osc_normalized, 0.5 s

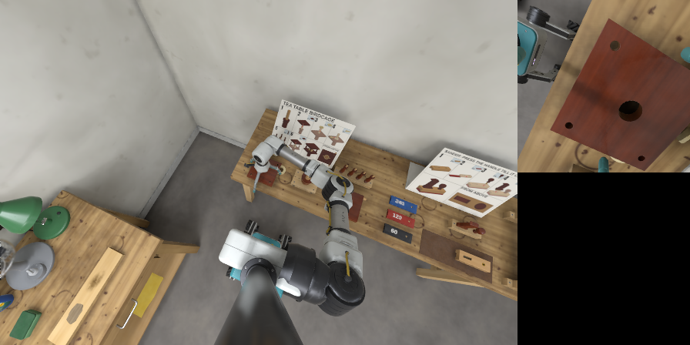R 425 163 843, 0 0 -100, 100 -4 0, 175, tips 0 -108 193, 93 54 193, -93 54 193. Base. Camera 30 18 1983, 33 14 -93, 38 -93 0

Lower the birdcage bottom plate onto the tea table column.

[-0.002, -0.003, 0.000, 0.000, 0.000, 0.000, -1.00, 0.000, 0.083, 0.044, -0.067, -0.040, 0.040, 0.068, -0.037, 0.042, 0.000, 0.000, 0.000]
